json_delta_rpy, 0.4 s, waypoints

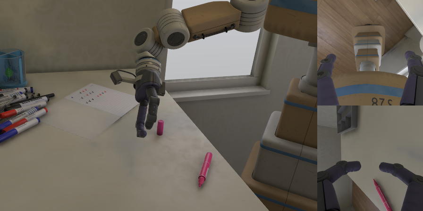R 603 -333 99, 73 38 -57, -40 -44 -81, 30, tips 0 -24 130, 0 23 130. L 282 -33 393, 0 0 -100, 0 -100 0, 126, tips 0 75 146, 0 -74 147. Camera 1169 -72 482, -82 -35 -45, -42 90 9

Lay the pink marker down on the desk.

{"right": {"position": {"x": -14.5, "y": 44.6, "z": 5.3}, "rotation": {"roll": -19.8, "pitch": 5.8, "yaw": 24.3}, "thumb": {"thumb_x": 0.0, "thumb_y": 0.2, "thumb_z": 0.0}, "index": {"index_x": 0.0, "index_y": -0.2, "index_z": 0.2}}, "left": {"position": {"x": -0.1, "y": -0.1, "z": 0.0}}}
